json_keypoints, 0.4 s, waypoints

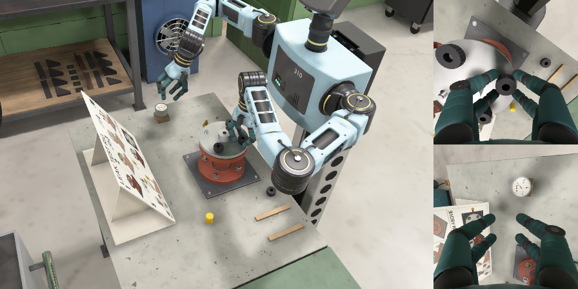R 419 -285 170, 37 -5 -93, -93 -5 -37, 31, tips 18 -23 131, 19 23 131, -19 24 131, -19 -24 131. L 281 25 175, 0 0 -100, -50 87 0, 20, tips 18 18 131, 19 -18 131, -19 -18 131, -19 18 131. Base. Camera 817 791 1073, -35 -61 -71, -90 44 6
{"right": {"points": [374.4, -279.0, 281.5, 442.6, -284.0, 179.7, 395.7, -286.3, 160.9], "thumb": [18.5, -23.3, 131.2], "index": [18.6, 23.5, 131.4], "middle": [-18.6, 23.7, 131.1], "ring": [-18.6, -23.7, 131.3]}, "left": {"points": [281.2, 25.1, 295.4, 271.3, 42.2, 175.4, 291.2, 7.6, 175.4], "thumb": [18.4, 18.0, 130.6], "index": [18.6, -18.0, 130.9], "middle": [-18.6, -18.0, 130.5], "ring": [-18.6, 17.9, 130.9]}, "base": [0.0, 0.0, 0.000]}

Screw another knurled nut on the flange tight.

{"right": {"points": [375.8, -279.5, 282.1, 442.7, -284.3, 179.5, 395.5, -286.1, 161.3], "thumb": [18.5, -23.2, 131.2], "index": [18.6, 24.1, 131.2], "middle": [-18.6, 24.0, 130.9], "ring": [-18.6, -24.1, 131.0]}, "left": {"points": [281.5, 24.7, 295.0, 261.2, 22.9, 175.0, 301.3, 26.7, 174.9], "thumb": [18.1, 18.9, 130.6], "index": [18.6, -19.2, 130.8], "middle": [-18.6, -19.3, 130.5], "ring": [-18.6, 17.7, 130.9]}, "base": [0.3, 0.1, 0.000]}
